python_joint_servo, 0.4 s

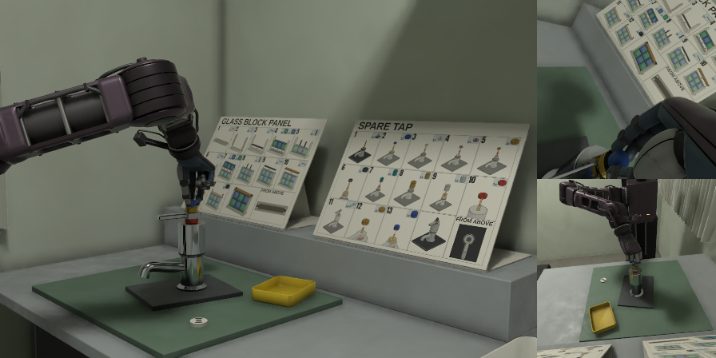R joints 114 40 -113 101 84 -49 38, 557 -86 1009, 0 0 -100, 88 47 0, 11, tips 13 27 104, 20 50 106, 5 51 105, -8 34 53, -18 33 48. Torso joints 621. Camera -186 -1143 1202, 67 74 -11, 74 -67 1
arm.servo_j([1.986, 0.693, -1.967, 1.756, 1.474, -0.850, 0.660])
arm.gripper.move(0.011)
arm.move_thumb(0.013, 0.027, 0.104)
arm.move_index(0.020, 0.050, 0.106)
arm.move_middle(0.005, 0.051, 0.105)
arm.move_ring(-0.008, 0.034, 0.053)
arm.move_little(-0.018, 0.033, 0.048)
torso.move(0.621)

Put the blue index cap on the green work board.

arm.servo_j([2.024, 0.698, -1.936, 1.761, 1.530, -0.895, 0.631])
arm.gripper.move(0.000)
arm.move_thumb(0.014, 0.035, 0.102)
arm.move_index(0.019, 0.045, 0.104)
arm.move_middle(0.005, 0.046, 0.103)
arm.move_ring(-0.008, 0.034, 0.051)
arm.move_little(-0.017, 0.033, 0.046)
